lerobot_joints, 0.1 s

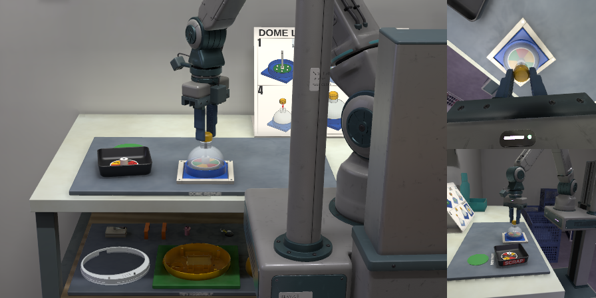R joints -39 32 -6 105 5 42 160, 472 281 109, 0 0 -100, 76 -65 0, 27. Torso joints 535. Base. Camera -1091 332 627, 94 -5 -33, -5 -100 1
{"j1.pos": -39.3, "j2.pos": 32.5, "j3.pos": -6.5, "j4.pos": 105.4, "j5.pos": 5.2, "j6.pos": 42.3, "j7.pos": 160.3, "grip.pos": 25, "t1.pos": 535.0, "forward.pos": 0.0, "left.pos": 0.0, "turn_left.pos": 0.0}

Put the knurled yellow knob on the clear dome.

{"j1.pos": -39.2, "j2.pos": 32.4, "j3.pos": -6.5, "j4.pos": 105.5, "j5.pos": 5.2, "j6.pos": 42.2, "j7.pos": 160.3, "grip.pos": 35, "t1.pos": 535.0, "forward.pos": 0.0, "left.pos": 0.0, "turn_left.pos": 0.0}
